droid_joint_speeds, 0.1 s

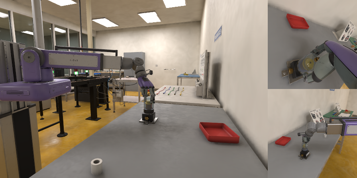R joints -12 86 84 -35 -77 80, 668 29 124, 1 2 -100, 47 -88 -1, 64, tips 15 8 122, 24 87 123, 6 87 123, -9 31 79, -18 32 70. Torso joints 711. Base. Camera 642 -842 312, -7 99 -14, 100 7 -1

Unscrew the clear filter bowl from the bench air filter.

[0.00, 0.02, 0.237, 0.18, -1.25, 1.60, 0.31, 0.000, 0.000, 0.000, 0.000, 0.000, 0.000, 0.000, 0.000, 0.000, 0.000, 0.000, 0.000, 0.000, 0.000, 0.000, 0.000, 0.000, 0.000, 0.00]
